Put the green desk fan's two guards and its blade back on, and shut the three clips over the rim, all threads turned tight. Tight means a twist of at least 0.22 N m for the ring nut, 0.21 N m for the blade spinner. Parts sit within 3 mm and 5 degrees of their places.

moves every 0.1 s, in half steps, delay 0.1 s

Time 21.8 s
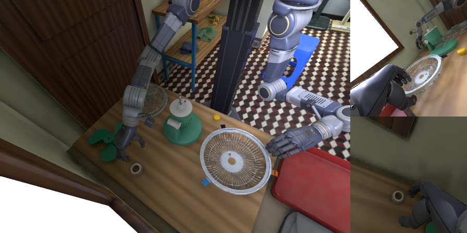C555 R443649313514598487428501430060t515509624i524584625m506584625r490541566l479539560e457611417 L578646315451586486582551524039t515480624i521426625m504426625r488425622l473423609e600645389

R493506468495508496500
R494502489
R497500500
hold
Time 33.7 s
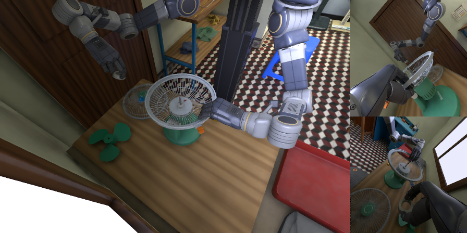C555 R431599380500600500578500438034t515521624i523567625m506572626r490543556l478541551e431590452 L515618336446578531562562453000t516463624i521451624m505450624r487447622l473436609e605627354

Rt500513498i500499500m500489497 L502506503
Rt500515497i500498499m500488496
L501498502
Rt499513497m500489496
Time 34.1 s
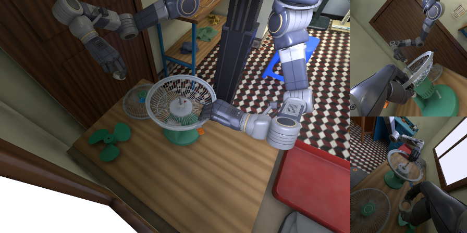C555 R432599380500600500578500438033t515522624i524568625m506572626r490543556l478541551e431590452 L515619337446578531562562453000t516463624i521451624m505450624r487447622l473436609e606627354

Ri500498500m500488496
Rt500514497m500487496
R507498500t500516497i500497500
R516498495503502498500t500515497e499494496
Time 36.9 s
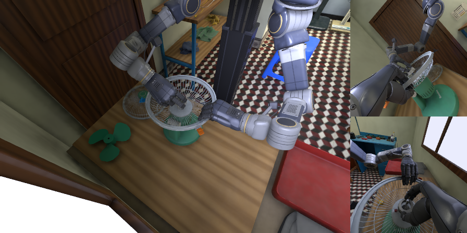C555 R491612353542588521556493417034t515521625i523567625m506572626r490543556l478541551e441601431 L516619336446578531562562453000t515463624i520451624m505450624r487447622l473435609e606627354

R501510502500500497500t500509498
R498512501
R500516503500500497500e501504502
R501516502m500490497l501500500
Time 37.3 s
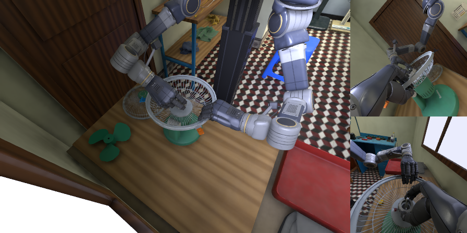C555 R491615352544587522556492417034t515521624i523568625m506573626r490542557l478541552e441603432 L515619336446578531562562453000t515463624i521451624m505450624r487447622l473435609e606627354

R501512502t500511498i500499500m500489496r500501499
R501510502t500512498i500498500m500488496
R501506502l500500499
R500502503
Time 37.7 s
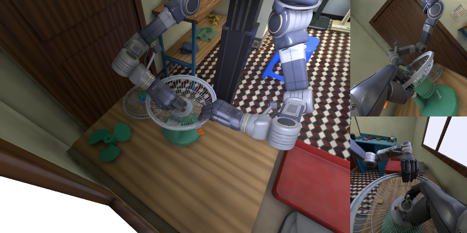C555 R491618352544587522556492417033t515521624i524567626m506572626r490543557l478541552e441604433 L515619336446578531562562453000t515463624i521451624m505450624r487447622l473435609e606627354

Rt500511498i499497499m500490497
Rt500510498m500491497
Rt500509498i500498499
hold
R499500506501524502500t500510498
R499502508501566502500t500513498i499497499m500490497
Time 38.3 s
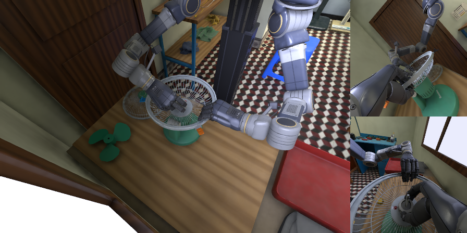C555 R491618352546587519550493414034t514521624i524567625m506572626r490543556l478541551e441605435 L515619336446578531562562453000t515463624i521451624m505450624r487447622l473435609e606627354

R498500514500592500500t501516497i499496499m500489496
R501500514500594500500t501517497i499495499m500488496e494524572
R503500510500584500500t501513498i499495499m500490497e498514544 Lt500470485l499502500
R503498508499554498500t500504499i500498499m500496499e500508517
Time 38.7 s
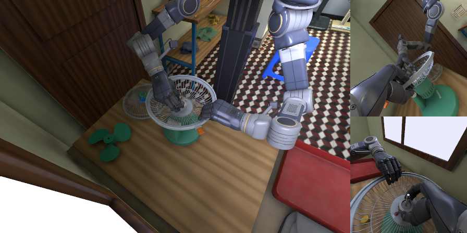C555 R491618353548587490493493401033t514522624i524568625m506573626r490543556l478541551e440610448 L516618337446578531562562453000t515463624i521451624m505450624r487447622l473435609e606627354

R501498504501522502500t500499500i500501500m500501500
R504498502506500518500t500497500i500502500m500502500
R509496498511492534500t500496500i500504500m500503500
R510496497514490542500t500496500i500505500m500503500
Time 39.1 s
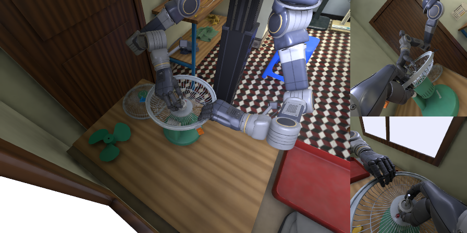C555 R491618353535593487480494402038t514519624i524568625m506575626r490543556l478541551e438606445 L515619336446578531562562453000t515463624i521451624m505450624r487447622l472435609e606627354

R510498497514490542500t501494500i500512501m500506500r500498504l501498502 Lm500501500l500503500
R510500497514490542500t501496500i500514501m500504499r500499504l501498505
R510500497514484542500i500512500r500497505l500499504e503436440
R506498501506456528500i500503500r500499506l500499503e495460484
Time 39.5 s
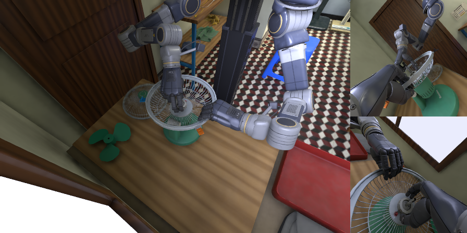C555 R492618353508600497488498401051t515514624i524580626m506580626r490542560l479539554e437595434 L515619336446578531562562453000t515463624i521451624m505450624r487447622l472435610e606627354

R502500503503424510500i500498500l500500502
R498500504500408500500 Ll500504499
R500498503499406498500r500500502l501500502
R500496500499406498500
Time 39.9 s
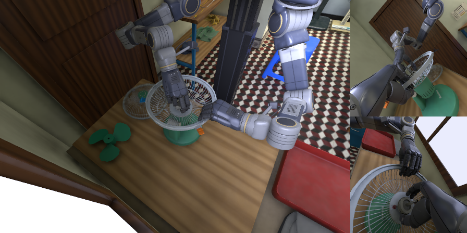C555 R492618353500600501543501410052t515513624i524580625m506580625r490540565l478539557e436591434 L515619337446578531562562453000t515463624i521451624m505450624r487447622l472436609e606627354

R501498502499404498500l500500502
R501502502499404498500l500500502
R501502502498404501500e528488441
R501502502498404501500
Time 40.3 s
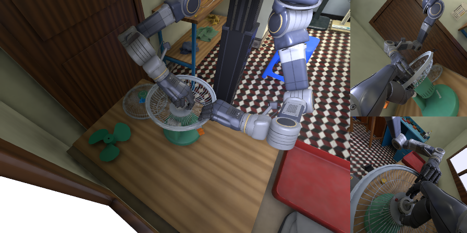C555 R492618353500600501595500470052t515513624i524580625m506580625r490540566l479539559e441592425 L515619336446578531562562453000t515463624i521451624m505450624r487448622l472436609e606627354

R502502503499408498500t500503500i500497500m500497500e538472431
R502500503499440498500t500511500i500489500m500490500
Rt500506500i500497500m500498500r500500499
Rt501512498i499495499m500496499r500500497l500500498
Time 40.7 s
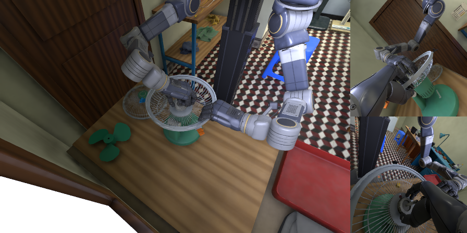C555 R492619353501600500599499514042t515518625i524574626m506574625r490540566l479539560e446588416 L516619336446578532562562453000t515463624i521451624m505450624r487448622l472436609e606627354

Rt501518496i499495499m500495498l501500497
Rt501520496i499493499m500492498r500500497
R504500502500504500500t502521495i499490498m500490498r500500497l501501497
R504500502500538500500r500500497 L502498503
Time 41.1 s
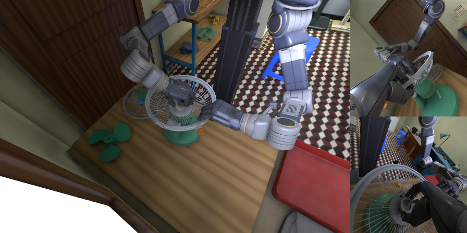C555 R492619353501600500599499514037t515521624i523573625m506573624r490540563l479539557e446588416 L515619336446578531562562453000t515463624i521451624m505450624r487448622l472436609e606627354

R502500503500578503500t502522495r500500497l500500498
R501500502498596501500r500500497l500500498e461522572
R501500502499600498500l500500498
R501500502500598500500 Lt501470485r500502500
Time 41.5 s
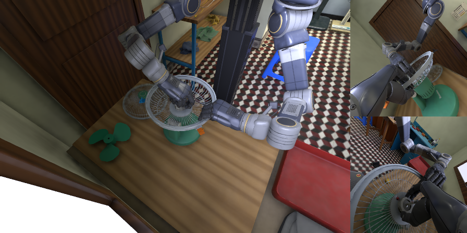C555 R492619353500600500586500450036t515521624i523572625m506572625r490540559l479540553e438593429 L516618337446578531562562453000t515463624i521451624m505450624r487448622l472436609e606627354

R501500502500596500500r500501498l500501498e478494541
R501500502500596500500e491504522
R501500502499596498500e506514498 Lr501503499
R501500502499598498500r499501499l500501499
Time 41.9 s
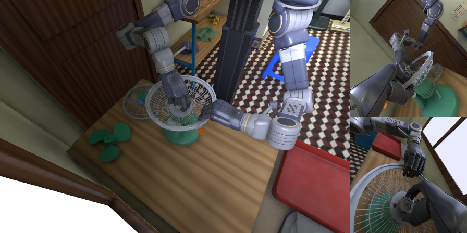C555 R492619353500600500540500408036t515521624i523572625m506573625r490541557l478541552e436593435 L516619337446578531562562453000t515463624i521451624m505450624r487448623l472436609e606627354

R501500502502600499500
R501500502503600500500
R501500502501600502500m500490497r500502499e537470422
R501500502500602500500e543458418
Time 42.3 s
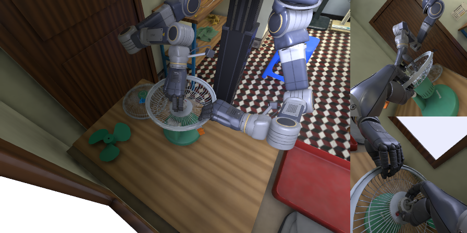C555 R492619353500600500467500406036t515522624i523572625m506573625r490541556l478542551e440592426 L516619336446578531562562453000t515463624i521451624m505450624r488448623l473436609e606627354

R500500503501602502500e550438417
R500500503503600500500e549412426
R500500503503600500500t502519495m500491497e553410435
R500498503500572500500t501509498i500496499m500496499e543436458 Le499500498
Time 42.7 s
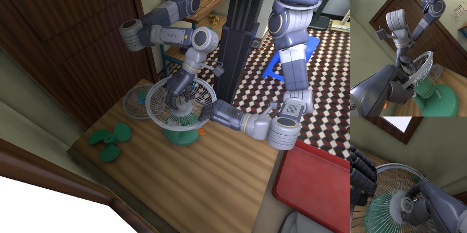C555 R492619353500600500411500454036t515522624i523572625m506573625r490543556l478542551e450578409 L516619336446578532562562453000t515463624i521451624m505450624r488448623l473437609e606627354

R500498503500532500500t500499500i500501500m500501500e518466484
Rt500498500i500502500m500502500 Le498496501
R501500504t500497500i500503500m500503500e500496500
Rt500497500i500504500m500504500e500494500
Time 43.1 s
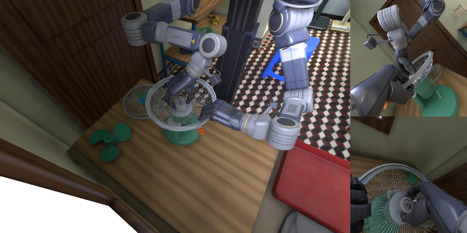C555 R492619353500600500403500477041t515519624i524575625m506576625r490543556l478542551e455570404 L516619337446578532562562453000t515463624i521451624m505450624r488448623l473437609e606627354

Rt500494500i500506500m500505500r500499502l500499501
Ri500503500m500503500r500498506l501498505
Rt500497500i500502500r500499504l500499504
R500498503500488500500r500497504l500499503e495482506
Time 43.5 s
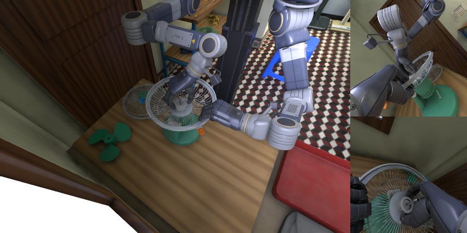C555 R492619353500600500403500476051t514514624i524579625m506580625r490541560l478540555e455569404 L516619336446578532562562453000t515463624i521451624m505450624r488448623l473437609e606626354

R498498501500450500500r500498504l500500502e470442533
R500498503500416500500e449436558
R499498506500402500500l501500502
R501498504500400500500r500500502
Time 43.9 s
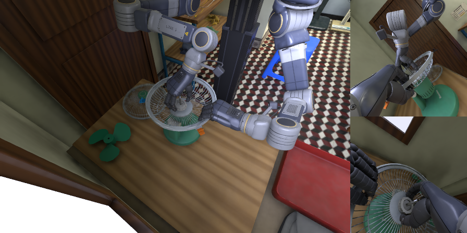C555 R492619353500600501428500430051t514513624i524580625m506580625r490539564l478540557e446560414 L516619337446578532562562453000t515463624i521451624m505450624r488448623l473437609e606627354

R500498503499400498500r500501502l500500502
R501498502499400498500l500500502
R501498502499406498500e460526573
R501498502499414498500 Lt502469486
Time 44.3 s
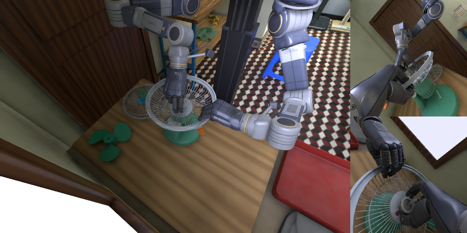C555 R492619353500600501494501400051t514513624i524580625m506580625r490540566l478540559e434564432 L515619336446578531562562453000t515463624i521451624m505450624r488448623l473437609e606627354

R498498501497418500500l501499501
R500498500497420500500
R500498500499420498500
R500498500499418498500
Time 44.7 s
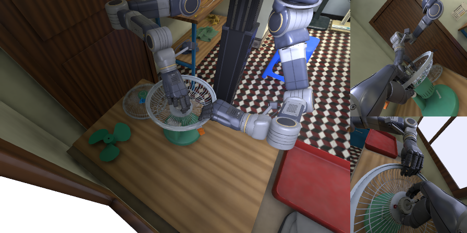C555 R492619353500600500546500411051t514513624i524580625m506580625r490540566l479539560e432570437 L516619337446578531562562453000t515463624i521451624m505450624r488448623l473437609e606626354

R501498502500414500500
R502500503500408500500e523530450
R502500503498404501500
R501498502498400501500
